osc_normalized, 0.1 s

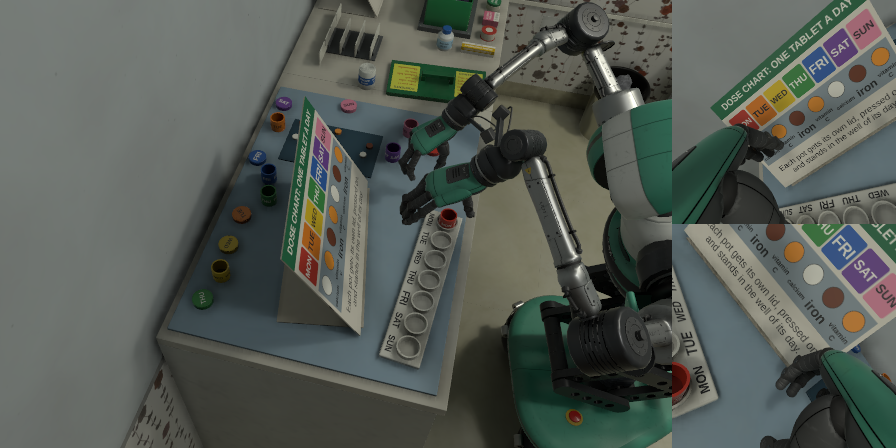R 574 -182 91, -1 0 -100, 94 35 -1, 50, tips 15 15 124, 24 79 125, 7 79 125, -10 40 66, -21 39 59. L 580 81 268, 0 0 -100, -100 0 0, 96, tips 15 12 123, 21 -106 124, 4 -106 125, -13 -107 122, -28 -104 102. Base. Camera 750 816 1172, 1 -61 -79, -100 -6 2

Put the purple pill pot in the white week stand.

[0.073, -0.126, -0.001, 0.000, 0.000, 0.000, -0.04, 0.000, 0.000, 0.000, 0.000, 0.000, 0.000, 0.000, 0.000, 0.000, 0.000, 0.000, 0.000, 0.000, 0.000, 0.000, 0.000, 0.000, 0.000, 0.000, 0.000, 0.000, -1.00, 0.000, 0.000, 0.000, 0.000, 0.000, 0.000, 0.000, 0.000, 0.000, 0.000, 0.000, 0.000, 0.000, 0.000, 0.000, 0.000, 0.000, 0.000]
